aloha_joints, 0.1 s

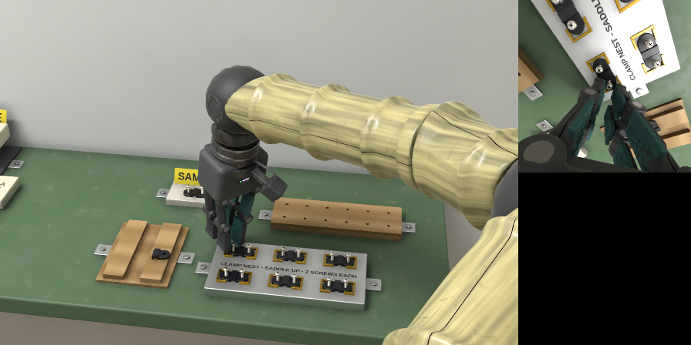R joints 106 21 70 88 -74 -67 3, 818 61 846, 8 15 -99, -87 50 0, 12. Torso joints 496. Camera -6 -358 1533, 77 34 -54, 41 -91 0
[1.858, 0.363, 1.218, 1.536, -1.293, -1.169, 0.047, 0.11, 0.496]

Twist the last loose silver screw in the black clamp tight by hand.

[1.817, 0.371, 1.275, 1.512, -1.254, -1.227, -0.406, 0.11, 0.495]
